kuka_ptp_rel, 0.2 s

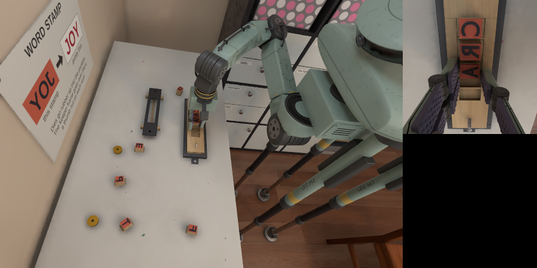R joints 85 111 -67 134 120 -91 143, 525 -57 45, 0 -1 -100, -100 -1 0, 28. Torso joints 579. Base. Camera 634 431 658, -16 -57 -80, -98 3 18

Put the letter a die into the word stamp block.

GRIP(33.9)
